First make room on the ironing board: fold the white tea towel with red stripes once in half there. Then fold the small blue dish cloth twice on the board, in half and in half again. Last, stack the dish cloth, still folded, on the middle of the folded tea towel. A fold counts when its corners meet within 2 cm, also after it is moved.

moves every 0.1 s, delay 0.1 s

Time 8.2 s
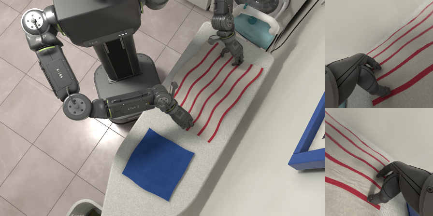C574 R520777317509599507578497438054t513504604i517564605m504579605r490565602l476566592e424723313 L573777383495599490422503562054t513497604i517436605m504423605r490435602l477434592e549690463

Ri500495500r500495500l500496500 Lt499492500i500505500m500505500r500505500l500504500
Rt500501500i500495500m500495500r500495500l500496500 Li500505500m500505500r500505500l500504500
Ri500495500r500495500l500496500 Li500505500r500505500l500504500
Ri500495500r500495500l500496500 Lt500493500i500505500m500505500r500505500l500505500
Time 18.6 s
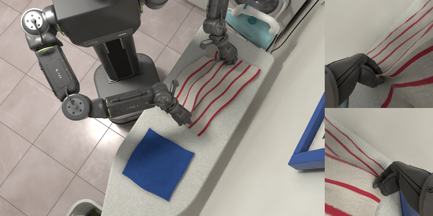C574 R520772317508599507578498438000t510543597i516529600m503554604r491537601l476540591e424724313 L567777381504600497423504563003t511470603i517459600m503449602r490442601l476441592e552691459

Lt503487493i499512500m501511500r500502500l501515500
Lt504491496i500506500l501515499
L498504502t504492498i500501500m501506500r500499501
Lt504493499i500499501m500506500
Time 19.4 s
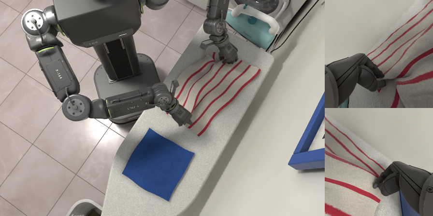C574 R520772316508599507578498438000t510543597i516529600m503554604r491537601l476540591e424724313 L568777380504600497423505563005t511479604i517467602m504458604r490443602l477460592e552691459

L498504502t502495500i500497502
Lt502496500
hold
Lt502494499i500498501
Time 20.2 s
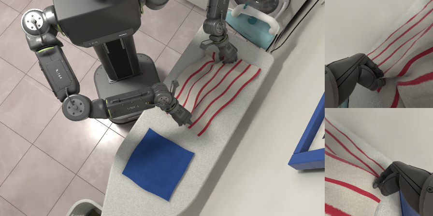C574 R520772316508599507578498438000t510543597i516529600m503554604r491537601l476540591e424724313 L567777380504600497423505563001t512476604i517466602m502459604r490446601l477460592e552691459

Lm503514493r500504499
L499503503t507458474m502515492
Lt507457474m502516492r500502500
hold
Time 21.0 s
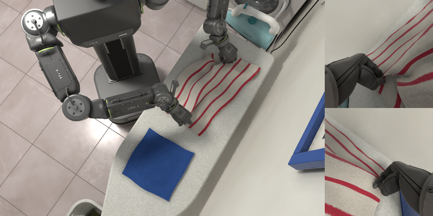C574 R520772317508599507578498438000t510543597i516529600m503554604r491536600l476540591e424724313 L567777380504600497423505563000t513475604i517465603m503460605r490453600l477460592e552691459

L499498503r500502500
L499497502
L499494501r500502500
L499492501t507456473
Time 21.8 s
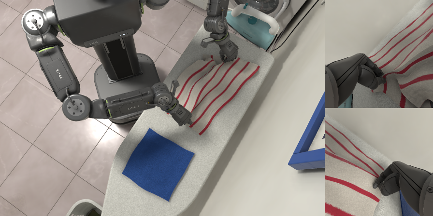C574 R520772317508599507578498438000t510543597i516529600m503554604r491536600l476540591e423724313 L567772381504600497422505563000t513473604i517464603m503461605r490457600l477460592e550689461

L499493501r500502500
hold
L499498501r500502499
Lr500502499
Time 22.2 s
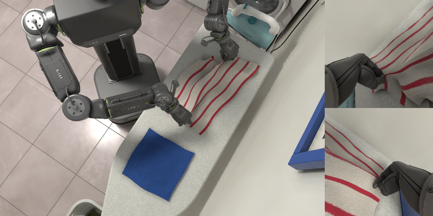C574 R520772316508599507578498438000t510543597i516529600m503554604r491536600l476540591e423724313 L567771381504600497422505563000t513473604i517463603m503462605r490458600l477460592e549688461

hold
L499498501
R498494501 L500492501500500500500
R498488501 L501484501500500502500
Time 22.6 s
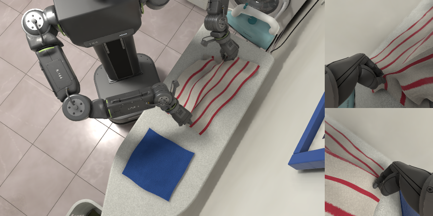C574 R520772317508599507578498438000t510543597i516529600m503554604r491536600l476540591e423723313 L568770381504600497422505563000t513473604i517463603m503462605r490460599l477460592e549687462

R498480501 L502475501500500503500
R498475501501500500500 L503467501500500504500
R498472501 L504463501499500505500i496522485
R498471502501501501500 L505461501499500505500e484477506
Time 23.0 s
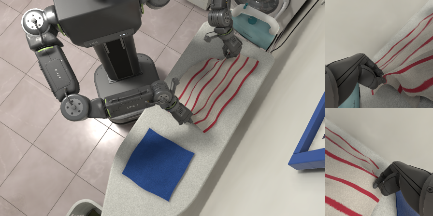C574 R520764317507599507578499438000t510543597i516529600m503554604r491536600l476540591e423720312 L569760381499600497422501563000t513473604i517463604m503462605r490460599l477460592e545681464

R497470502 L504461502499501505500
R495470504501501501500e502476496 L503461503499501505500
R491471506501501502500e498469494 L500462505499501506500
R488472509502501502500e498463494 L497463507499501507500
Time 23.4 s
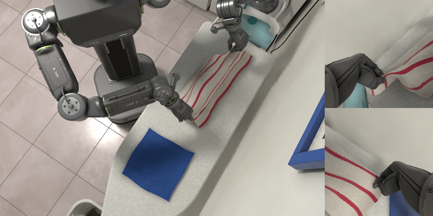C574 R519754318506599508577500437000t510543597i516529600m503554604r491536600l476540591e423712310 L570747382492600496423496564000t513473604i518463604m503462605r490460599l477460592e539672466

R484473512502501503500e495461494 L493465510499502507500
R480475515503501504500e493458496 L490467512499503508500e477494514
R477477517503501504500e492455497 L487470514499503508500e480509519
R476479518503501504500e491460499 L485473515499504508500e483521521
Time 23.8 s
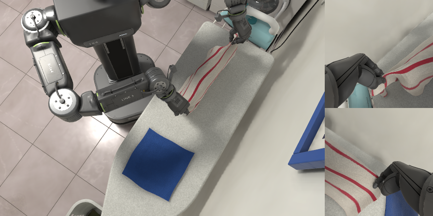C574 R513745323503599511577505436000t510544597i516529600m503554604r491535600l476540591e421698309 L567735385483598496425490566000t513473604i518463604m503462605r490460599l477460592e531669470

R478482516503501504500e491465500 L486477513499504507500e488526520
R481485514503501504500e493470502 L487481511499503506500e492527516
R486491509e495479502 L491488508499502504500e496520510
hold
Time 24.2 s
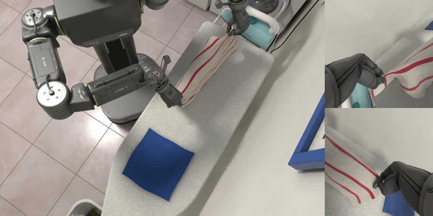C574 R507740329499599514576510435000t510544597i516529600m503554604r491535600l476540591e418687309 L563728389476597495429486568000t513473604i518463604m503462605r490460599l477460592e527677476

hold
hold
L500500501
hold
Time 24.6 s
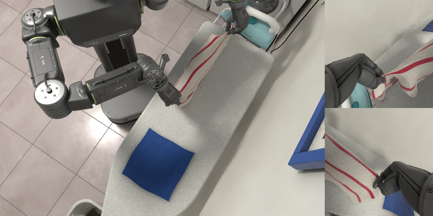C574 R506740329499599515576511435000t510544597i516529600m503554604r491535600l476540591e418687309 L562728389475597495429485569000t513473604i518463604m503462605r490460599l477460592e527678477

hold
hold
hold
hold
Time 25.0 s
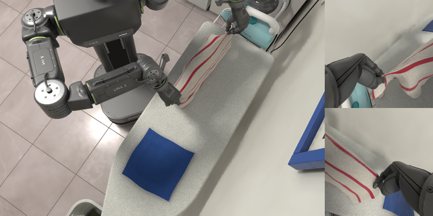C574 R506740329499599515576511435000t510544597i516529600m503554604r491535600l476540591e418687309 L562728389475597495429485569000t513473604i518463604m503462605r490460599l477460592e527678477

hold
hold
hold
hold
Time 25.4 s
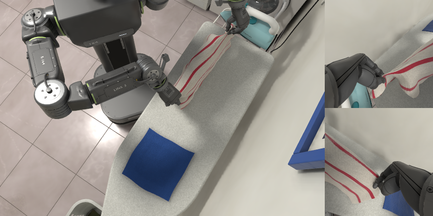C574 R506740329499599515576511435000t510544597i516529600m503554604r491535600l476540591e418687309 L562728389475597495429485569000t513473604i518463604m503462605r490460599l477460592e527678477

hold
hold
hold
hold
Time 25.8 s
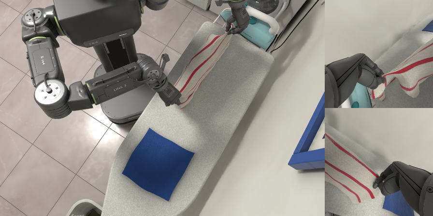C574 R506740329499599515576511435000t510544597i516529600m503554604r491535600l476540591e418687309 L562728389475597495429485569000t513473604i518463604m503462605r490460599l477460592e527678477

hold
hold
hold
hold
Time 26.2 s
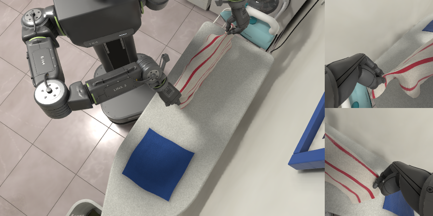C574 R506740329499599515576511435000t510544597i516529600m503554604r491535600l476540591e418687309 L562728389475597495429485569000t513473604i518463604m503462605r490460599l477460592e527678476

hold
hold
hold
hold
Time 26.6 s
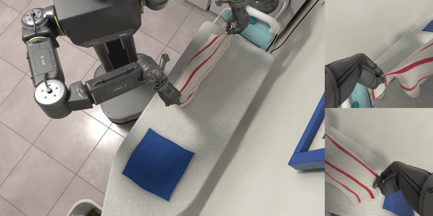C574 R506740329499599515576511435000t510544597i516529600m503554604r491535600l476540591e418687309 L562728389475597495429485569000t513473604i518463604m503462605r490460599l477460592e527678476

hold
hold
hold
hold
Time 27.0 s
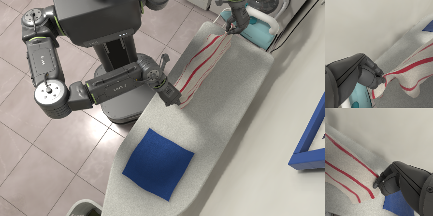C574 R506740329499599515576511435000t510544597i516529600m503554604r491535600l476540591e418687309 L562728389475597495429485569000t513473604i518463604m503462605r490460599l477460592e527678476

hold
hold
hold
hold
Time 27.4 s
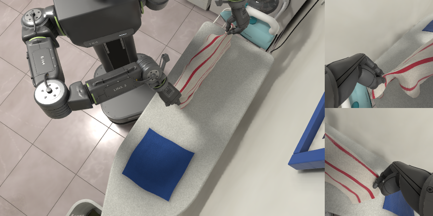C574 R506740329499599515576511435000t510544597i516529600m503554604r491535600l476540591e418687309 L562728389475597495429485569000t513473604i518463604m503462605r490460599l477460592e527678476

hold
R499506499 L501508501
R500512497499500499500 L503517500500499498500
R502520496499500498500 L505527498500499496500
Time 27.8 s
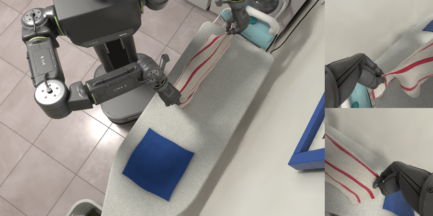C574 R506741329499599515576511435000t510544597i516529600m503554604r491535600l476540591e418688309 L563730389475597495429485569000t513473604i518463604m503461605r490460599l477460592e527678476

R504524494 L507532496500499495500
R507526492499501498500 L511534493500499495500
R511525489498501498500 L515533491500499495500
R516523486498501497500 L519531488501500495500
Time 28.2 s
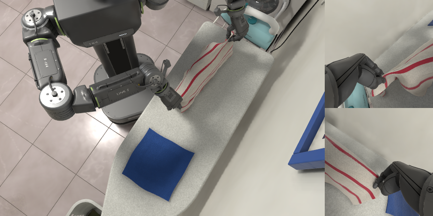C574 R509750326501599513576508435000t510544597i516529600m503554604r491535600l476540591e420693309 L567741386480598494427490568000t513473604i518463604m503461606r490460599l477460592e532678473

R519521484499501497500 L523528485501500495500
R521520482499501497500 L525527483501500495500e532515481
R522520481499501497500 L526526481501499495500i496522485
R523520481499501497500e513537507 L526526481501499495500
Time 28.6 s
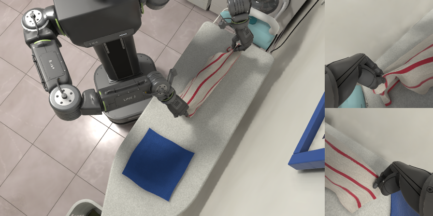C574 R517757320504599512575505434000t510544596i516529600m503554604r491535600l476540591e424699310 L575751380485599494427493568000t513473604i518463604m503461606r490460599l477460592e543682467

R522520481499501497500e512546508 L526525481500499495500
R522520480e513545511 L526525481500500495500
R521520480499502497500e516533513 L526525481500500495500
R522520481e517529516 L526526482501500495500
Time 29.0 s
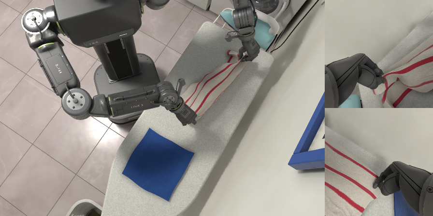C574 R525763313506599512575503434000t510544596i516529600m503554604r491535600l476540591e429713313 L584760372489599494426496568000t513473604i518463604m503461606r490460599l477460592e552688458

R522521482499501497500e518525517 L527526482501499495500
R522520481499501497500 L526526482501499495500
R521520481499501497500 L526525482501499495500
R519517483m501491496 L523522484501500495500
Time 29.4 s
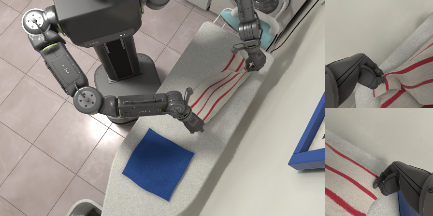C574 R534770307509599512575501433000t510544596i516529600m503554604r491535600l476540591e436720319 L593768365494600495426499567000t513473604i518463604m503461606r490460599l477460592e559694450

R515514486499501498500 L519519487501500496500
R509509490 L512515493501500497500
R505505494499501499500t507519487 Li495526483
hold
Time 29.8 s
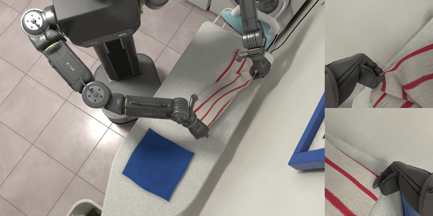C574 R538774303511599512574500433000t510545596i516529599m504555604r491535600l476540591e441721324 L598772361497600495426501567000t515469603i518458605m503460606r490460599l477460592e562697444

Ri498487491
hold
L498499501
L499500501500500499500
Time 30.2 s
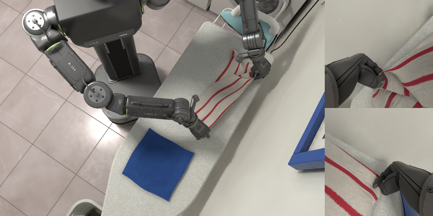C574 R538774303511599511574499433000t510545596i516530600m504555604r491535600l476540591e441721324 L599773361497600495426501567000t516469603i519458605m503460606r490460599l477460592e562697444

hold
hold
hold
Lt504463476i495526484r500500501
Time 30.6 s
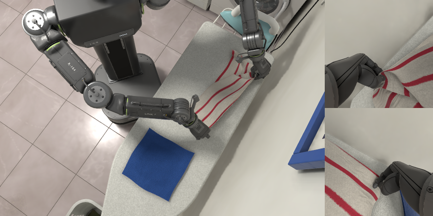C574 R538774303511599511574499433000t510545596i516530600m504555604r491535600l476540591e441721324 L599774361498600495426502567000t516469603i519458605m503460606r490460599l477460592e562697444

Lt501475487i498513493m501503496r500492503l497492502
Lt498502499i499489500m500481501r499481503l497481502
Lt497521502i500473501m500475500r500473502l500472500
Lt497526502i501479499m501475498r500480500l502481499
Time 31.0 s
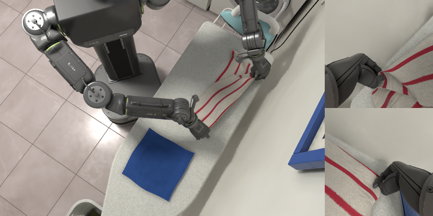C574 R538774303511599511574499433000t509545596i516529600m504555604r491535600l476540591e441721323 L599774361498600495426502567014t514472603i517447606m502444607r489442603l474442594e562697444

R498500501 Lt498521502i500482499m501486498r500488499l503489499
Lt500508500i500493499l502494499
Li500497500
hold
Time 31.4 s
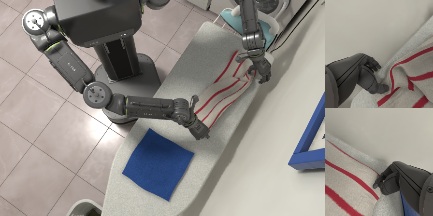C574 R538774303511599511574499433000t509546596i516529600m504555604r491535600l476540591e441721323 L599774361498600495426502567049t513492604i518430605m503430605r489430602l477429592e562697444

Lt500499500
hold
L498498501
hold
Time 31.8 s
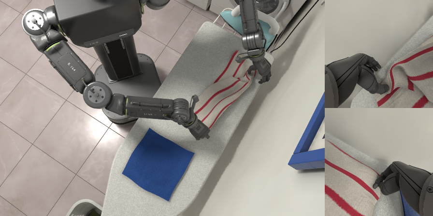C574 R538774303511599511574499433000t509546596i516529600m504555604r491535600l476540591e441721323 L599774361498600495426502567048t513491604i518430605m503430605r489430602l477428592e562697444

L498497501
L498497501
L498496501
L497495501
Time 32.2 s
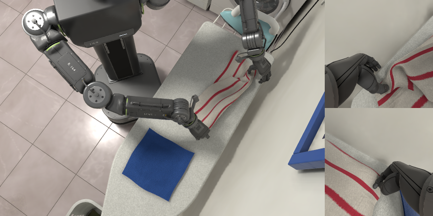C574 R538774303511599511574499433000t509546596i516529599m504555604r491535600l476540591e441721323 L599773361498600495426502567048t513491604i518430605m503430605r489430602l477428592e562697445

L496493502
L496491503
L495490504
L495489503
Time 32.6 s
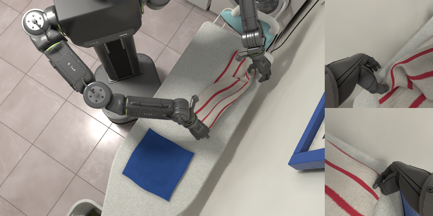C574 R538774303511599511574499433000t509546596i516529599m504555604r491535600l476540591e441721323 L598770362498600495426502567048t513491604i518430605m503430605r489430602l477428592e561696446

L494489503
L495490503
hold
hold
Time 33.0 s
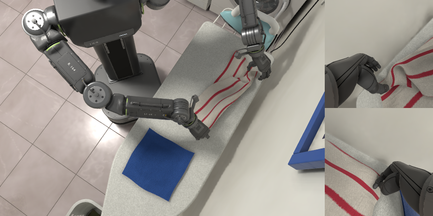C574 R538774303511599511574499433000t509546596i516528599m504555604r491535600l476540591e441721323 L597768363498600495426502567048t513491604i518430605m503430605r489430602l477428592e560695448

hold
Lt500501500
L497498499499500498500t500506500i500494500m500494500r500494500l500496500
L496498498497499495500t500511500i500489500m500489500r500489500l500492498
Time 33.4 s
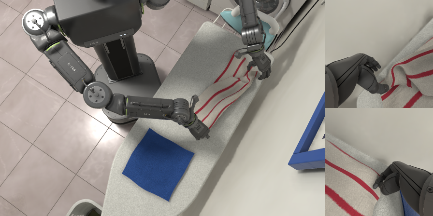C574 R538774303511599511574499433000t509546596i516528599m504555604r491535600l476540591e441721323 L596767363498600495426502567051t513492604i518429605m503429605r489429602l477427592e560695448

L493498495494499491500
L492498493492498487500l500495498
L490498491490498484500
L489498491489498483500
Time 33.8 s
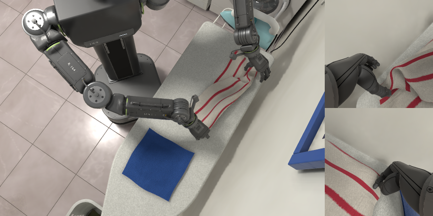C574 R538774303511599511574499433000t509546596i516528599m504555604r491535600l476540591e441721323 L595767361512598487426518565069t513501604i518420605m503419605r489419602l477420590e559696449

L489499490489498483500
L489500491489499484500
L492503492492499488500
L494506493494499492500
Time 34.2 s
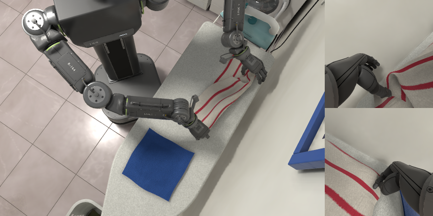C574 R538774303511599511574499433000t509546596i516528599m504555604r491535600l476540591e441721323 L592767357530592475430539559070t513502604i518420605m503419605r489419602l477420590e560699449

L497509496497499495500
L498510498
L499509499
L499509499
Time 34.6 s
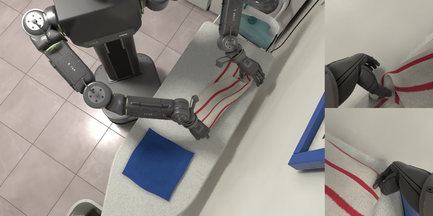C574 R538774303511599511574499433000t509546596i516528599m504555604r491535600l476540591e441721323 L592771356534590472431544558070t513502604i518420605m503419605r489419602l477420590e561701446

L499508499
L499508500
hold
L499503501
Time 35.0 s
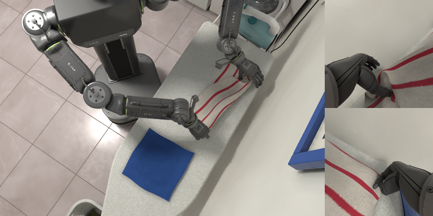C574 R538774303511599511574499433000t509546596i516528599m504555604r491535600l476540591e441721323 L591773355534590472431544558069t512501604i518420605m503419605r489419602l477420590e562702444

Lt500501500
Lt500502500
hold
hold
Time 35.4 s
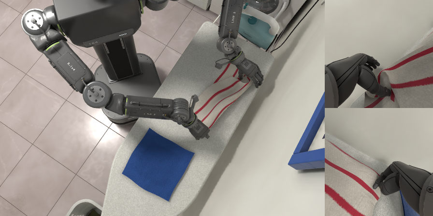C574 R538774303511599511574499433000t509546596i516528599m504555604r491535600l476540591e441722324 L591773355533590473431543558069t512501605i518420605m503419605r489419602l477420590e562702444

L502502504499502500500t500503500
L504501507499504500500
L507501511500505500500
L508501513500506499500
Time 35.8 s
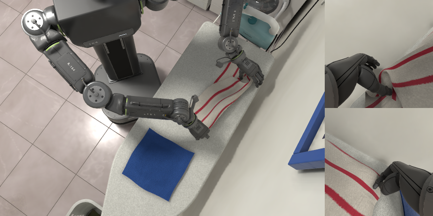C574 R538774303511599511574499433000t509546596i516528599m504555604r491535600l476540591e441722324 L592773357532590471432543560069t517500605i518420605m503419605r489419602l477420590e561701446

L509501515500507499500t495504499
L509501516500507499500t494504498
L509501516501507500500t493505498e492500514
L509501515501506500500t492505498e493501511
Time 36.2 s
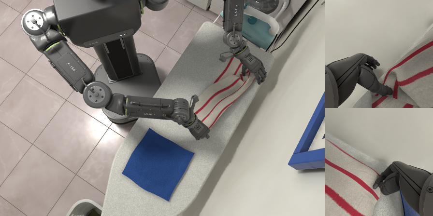C574 R538774303511599511574499433000t509546596i516528599m504555604r491535600l476540591e441721324 L596773361529591469437543565069t516501605i518420605m503419605r489419602l477420590e559699451

L508501514500506500500t492505499
L506501512500505500500
L504501509t492504499
L502501505500502499500
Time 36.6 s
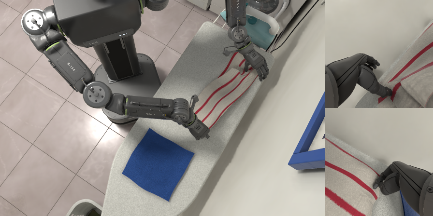C574 R538774303511599511574499433000t509546596i516528599m504555604r491535600l476540591e441721324 L598773365527591468441542569070t515502605i518420605m503419605r489419602l477420590e557699454

Lt491504498
hold
hold
Lt492504499
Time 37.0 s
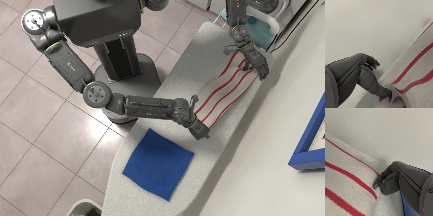C574 R538774303511599511574499433000t509546596i516528599m504555604r491535600l476540591e441721324 L598773365527591468441542569071t513503604i518420605m503419605r489419602l477420590e556699454

hold
Lt493503499
hold
hold
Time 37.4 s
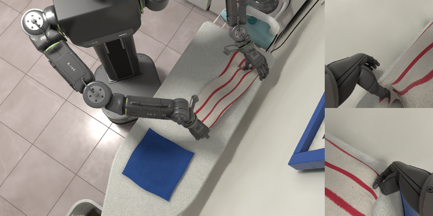C574 R538774303511599511574499433000t509546596i516528599m504555604r491535600l476540591e441721324 L598773365527591468441542569071t512503604i518420605m503419605r489419602l477420590e556699454

L500501505500502499500
L499501509500504499500
L498501513500506499500t495503499
L497501516500507499500t495503499
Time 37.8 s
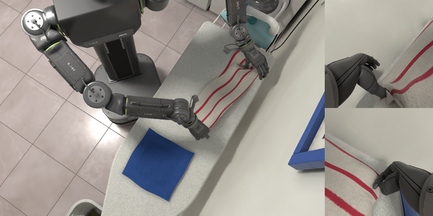C574 R538774303511599511574499433000t509546596i516528599m504555604r491535600l476540591e441721324 L598773367526591467444542571069t511501604i518420605m503419605r489419602l477420590e555699456

L496501517500508499500t496504499
L495500517500509499500
L495500517500509500500
L495500517500508500500t498507499
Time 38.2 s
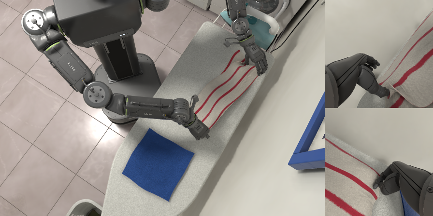C574 R538774303511599511574499433000t509546596i516528599m504555604r491535600l476540591e441721324 L597773372523591465451542577068t509500604i518420605m503419605r489419602l477420590e550701462

L496501515500507500500t500507499
L496501513500506500500t501507499
L497501509
Lt501509498
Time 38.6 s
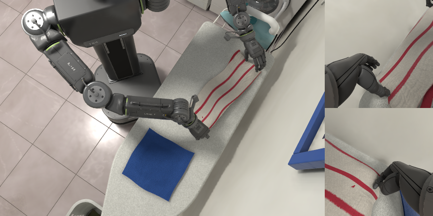C574 R538774303511599511574499433000t509546596i516528599m504555604r491535600l476540591e441721324 L596773376520591463457542580067t510499605i518420605m503419605r489419602l477420590e546705467

hold
Lt501511498
hold
Lt501511498
